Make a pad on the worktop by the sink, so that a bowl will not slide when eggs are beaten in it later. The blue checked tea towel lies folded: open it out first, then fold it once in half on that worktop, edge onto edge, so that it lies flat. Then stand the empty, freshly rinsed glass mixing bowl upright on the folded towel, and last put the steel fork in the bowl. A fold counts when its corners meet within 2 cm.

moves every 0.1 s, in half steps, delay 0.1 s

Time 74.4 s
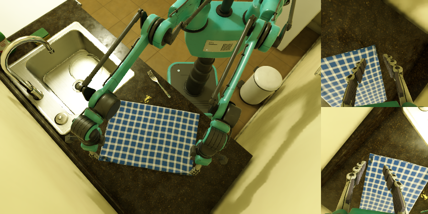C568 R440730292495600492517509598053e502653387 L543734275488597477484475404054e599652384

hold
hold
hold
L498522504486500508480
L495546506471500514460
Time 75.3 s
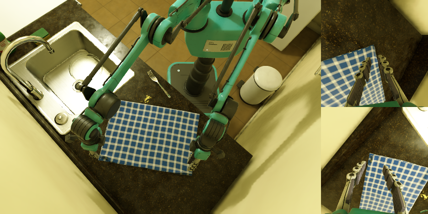C568 R440730292495600492517509598053e502653387 L541747276477585454489450414004e600643387

L497552490486500508500
R504496502 L496540478
L496522468
L495508462
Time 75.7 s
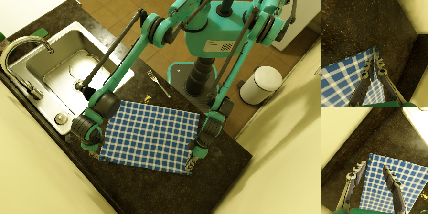C568 R440730292495600492517509598054e502653387 L540755273474582448491445417005e599650385

L496500461
L495500466
L498502477
L499504488
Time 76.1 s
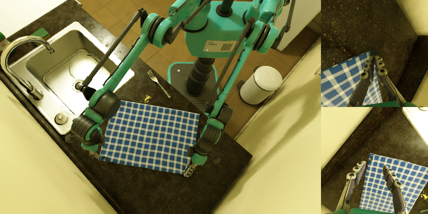C568 R440730292495600492517509598054e502653387 L539756266474582449491445417005e599657383

hold
L501500502497502500500
L502498503
L502498503500500500500
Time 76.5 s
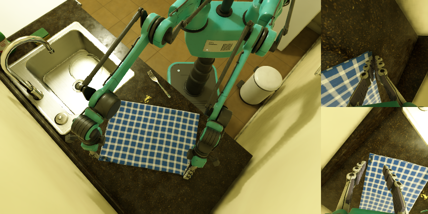C568 R440730292495600492517509598053e502653387 L539757266474581448490444417005e599658383

hold
hold
hold
R489498553506490501500 L502478503
